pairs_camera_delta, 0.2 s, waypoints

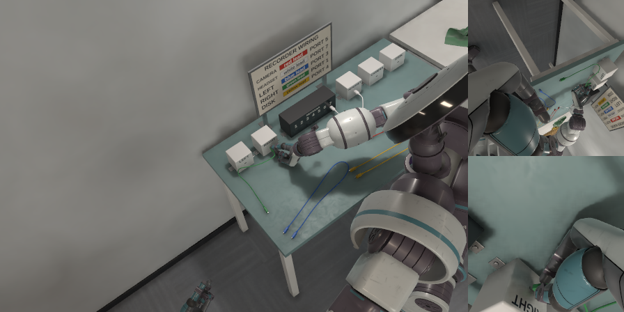R 184 -25 1901, -74 -23 63, 28 75 60, 0, tips 23 46 153, 24 69 155, 9 56 79. L -95 431 1411, 43 -90 5, -37 -22 -90, 11, tips 21 -36 153, 23 -80 155, 9 -54 93. Base. Camera 1560, -19 -59 -79

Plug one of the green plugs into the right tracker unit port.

R: position x=-2 y=-1 z=+2 rotation rx=-0.1 ry=-0.1 rz=-0.2 thumb thumb_x=+2 thumb_y=+18 thumb_z=-6 index index_x=+3 index_y=-19 index_z=-8 middle middle_x=+0 middle_y=+0 middle_z=+0 | L: position x=+0 y=+0 z=+0 grip=-1 thumb thumb_x=+0 thumb_y=-1 thumb_z=+0 middle middle_x=+0 middle_y=+0 middle_z=+0
